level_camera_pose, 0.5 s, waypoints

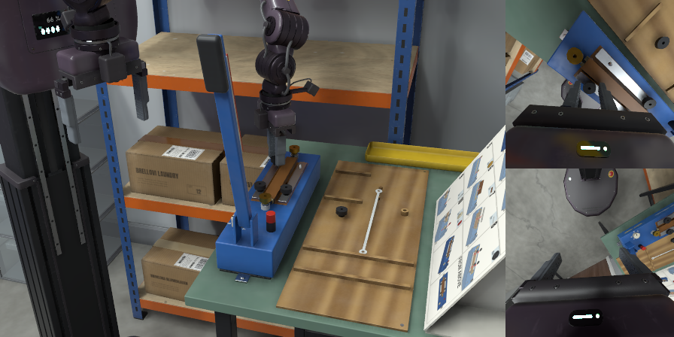R -232 352 843, 0 100 0, 72 0 69, 110. L 34 587 1188, 0 100 0, 33 0 -94, 33. Base. Camera 676, -1 46 89, 100 3 0
R442588461500600500572500569110 L509647547500600500533500406033 B500500500

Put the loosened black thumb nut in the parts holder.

L508647547500600500425500434033
